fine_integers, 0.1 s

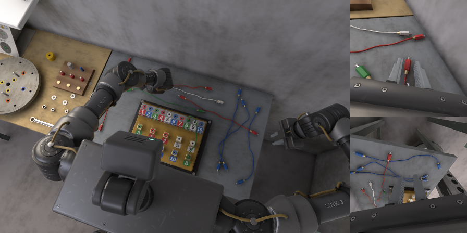R 413 -381 196, -13 28 -95, -91 -42 0, 21. L 592 326 29, 40 70 -60, 87 -50 0, 26. Base. Camera 83 -101 1238, 27 13 -95, 32 -95 -4
41262,-38079,19634,-24825,15875,3890,2106,59159,32583,2850,-21342,-12364,-10676,2607,0,0,0

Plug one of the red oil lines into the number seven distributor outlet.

41229,-38141,19619,-24821,15872,3894,2106,59294,32804,1774,-21385,-12355,-10698,2607,-10,0,0
